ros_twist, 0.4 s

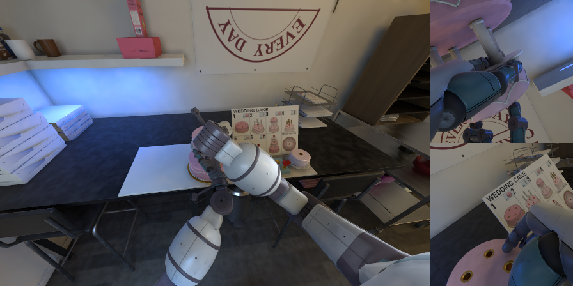R 720 -186 1104, 73 21 -65, 28 -96 0, 49, tips 21 11 153, 22 105 155, 9 54 93. L 671 -156 1099, 54 -2 84, -81 24 53, 58, tips 89 -108 106, 47 -179 117, 8 -193 122. Base. Head -18 37. Camera 190 -28 1474, 75 -25 -61, -32 -95 0

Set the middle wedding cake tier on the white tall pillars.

right_twist: {linear: {x: -0.001, y: -0.004, z: 0.061}, angular: {x: 0.00, y: 0.00, z: 0.00}}
right_gripper: {position: 0.049}
right_thumb: {thumb_x: 0.000, thumb_y: 0.000, thumb_z: 0.000}
right_index: {index_x: 0.000, index_y: 0.000, index_z: 0.000}
right_middle: {middle_x: 0.000, middle_y: 0.000, middle_z: 0.000}
left_twist: {linear: {x: -0.017, y: 0.001, z: -0.029}, angular: {x: 0.00, y: 0.00, z: 0.00}}
left_gripper: {position: 0.056}
left_thumb: {thumb_x: 0.000, thumb_y: 0.000, thumb_z: 0.000}
left_index: {index_x: 0.000, index_y: 0.000, index_z: 0.000}
left_middle: {middle_x: 0.002, middle_y: -0.002, middle_z: -0.002}
cmd_vel: {linear: {x: 0.000, y: 0.000}, angular: {z: 0.000}}
head: {pan: 0.00, tilt: 0.00}
